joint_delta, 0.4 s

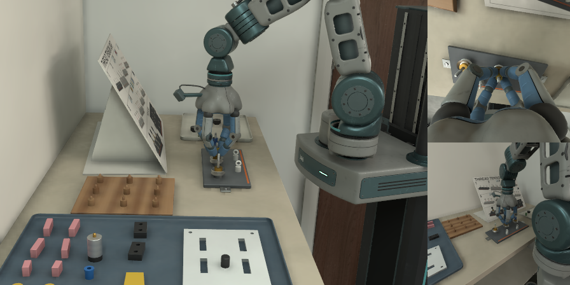R joints -61 97 9 121 0 50 106, 400 -43 56, 0 0 -100, -79 -62 0, 12, tips 0 -14 158, 16 0 158, 0 16 159, -15 0 158. Torso joints 549. Base. Camera 872 1170 504, -34 -89 -32, -94 34 4

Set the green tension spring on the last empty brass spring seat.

R505497481490500530498515t500492500i507500500m500507499r492500500 B500500500
